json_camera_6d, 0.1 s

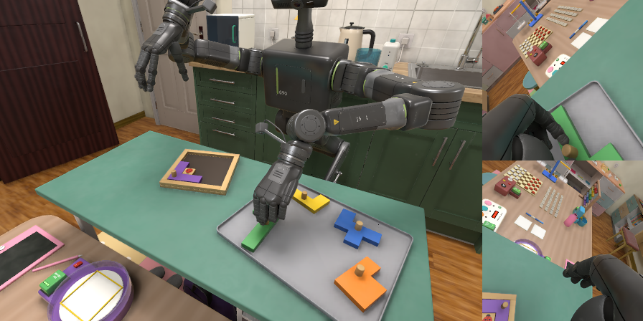R -192 -207 661, 0 84 54, -63 42 -65, 96, tips 15 -12 123, 21 106 124, 4 106 125, -13 107 122, -28 104 102. L 60 130 587, 0 85 53, 63 -41 66, 8, tips 15 -30 125, 15 -62 126, 6 -43 74, -9 -40 66, -21 -39 60. Camera 460, 0 -85 -53
{"right": {"position": [-0.192, -0.207, 0.661], "rotation": [0.775, 0.337, -0.535, -0.632, 0.417, -0.653], "gripper": 0.096, "thumb": [0.015, -0.012, 0.123], "index": [0.021, 0.106, 0.124], "middle": [0.004, 0.106, 0.125], "ring": [-0.013, 0.107, 0.122], "little": [-0.028, 0.104, 0.102]}, "left": {"position": [0.060, 0.130, 0.587], "rotation": [-0.774, -0.339, 0.535, 0.633, -0.412, 0.655], "gripper": 0.008, "thumb": [0.015, -0.030, 0.125], "index": [0.015, -0.062, 0.126], "middle": [0.006, -0.043, 0.074], "ring": [-0.009, -0.040, 0.066], "little": [-0.021, -0.039, 0.060]}}

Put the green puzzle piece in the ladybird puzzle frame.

{"right": {"position": [-0.192, -0.207, 0.661], "rotation": [0.775, 0.337, -0.535, -0.632, 0.417, -0.653], "gripper": 0.096, "thumb": [0.015, -0.012, 0.123], "index": [0.021, 0.106, 0.124], "middle": [0.004, 0.106, 0.125], "ring": [-0.013, 0.107, 0.122], "little": [-0.028, 0.104, 0.102]}, "left": {"position": [0.060, 0.134, 0.589], "rotation": [-0.774, -0.339, 0.535, 0.633, -0.411, 0.656], "gripper": 0.002, "thumb": [0.015, -0.034, 0.125], "index": [0.016, -0.057, 0.126], "middle": [0.006, -0.043, 0.074], "ring": [-0.009, -0.040, 0.066], "little": [-0.021, -0.038, 0.059]}}
